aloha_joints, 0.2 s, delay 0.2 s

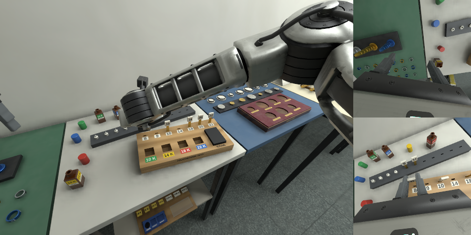R joints 108 0 -114 96 -124 62 98, 504 98 929, 69 18 -70, 26 -97 1, 19. L joints 133 75 -122 95 -79 99 17, 402 438 1003, 0 0 -100, 0 -100 0, 85. Torso joints 355. Base. Camera 125 -3 1240, 78 -3 -63, -4 -100 0
[2.315, 1.311, -2.129, 1.655, -1.380, 1.721, 0.305, 0.77, 1.883, -0.007, -1.996, 1.676, -2.163, 1.077, 1.709, 0.17, 0.355, 0.000, 0.000, 0.000]

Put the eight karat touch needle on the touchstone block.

[2.315, 1.312, -2.129, 1.655, -1.380, 1.720, 0.305, 0.77, 1.866, -0.021, -2.000, 1.674, -2.172, 1.085, 1.728, 0.14, 0.355, 0.000, 0.000, 0.000]
